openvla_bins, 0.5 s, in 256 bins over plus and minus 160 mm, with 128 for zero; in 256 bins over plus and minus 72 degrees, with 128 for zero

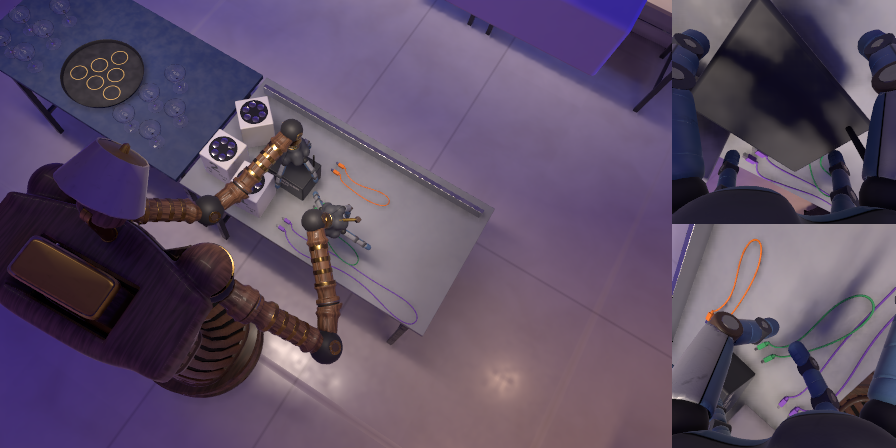R 26 -15 2041, 36 -1 93, -64 72 26, 24, tips 0 -22 179, 146 0 157, 0 22 179, -146 0 157. L -175 -242 2195, -5 35 94, 56 -77 32, 195, tips 0 109 179, 110 0 179, 0 -110 179, -110 0 179. Base. Camera 2877, 5 -35 -93

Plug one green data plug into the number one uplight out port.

128 128 128 128 128 128 31 128 128 128 128 128 128 128 128 128 128 128 128 128 132 139 128 128 128 255 128 126 128 126 128 128 128 130 128 130 128 128 128 128 128
